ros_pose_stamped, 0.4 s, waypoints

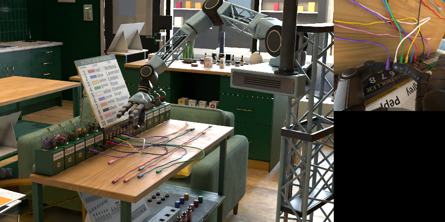R 673 289 953, -17 51 -84, -29 79 54, 17, tips 0 -22 158, 30 124 157, 0 19 160, -30 124 157. Base. Camera -1015 1937 1569, 65 -73 -22, -74 -67 2
pose: {position: {x: 0.6726, y: 0.2895, z: 0.9534}, orientation: {x: 0.168, y: -0.945, z: -0.277, w: 0.040}}
gripper: {position: 0.0174}
thumb: {thumb_x: 0.0000, thumb_y: -0.0216, thumb_z: 0.1578}
index: {index_x: 0.0303, index_y: 0.1244, index_z: 0.1573}
middle: {middle_x: 0.0000, middle_y: 0.0190, middle_z: 0.1602}
ring: {ring_x: -0.0303, ring_y: 0.1242, ring_z: 0.1572}
base: {forward: 0.0000, left: 0.0000, turn_left: 0.000}

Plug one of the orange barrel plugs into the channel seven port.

pose: {position: {x: 0.5580, y: 0.3861, z: 0.9777}, orientation: {x: 0.366, y: -0.906, z: -0.208, w: 0.046}}
gripper: {position: 0.0171}
thumb: {thumb_x: 0.0000, thumb_y: -0.0209, thumb_z: 0.1579}
index: {index_x: 0.0303, index_y: 0.1243, index_z: 0.1564}
middle: {middle_x: 0.0000, middle_y: 0.0195, middle_z: 0.1601}
ring: {ring_x: -0.0303, ring_y: 0.1243, ring_z: 0.1572}
base: {forward: 0.0001, left: 0.0000, turn_left: 0.000}
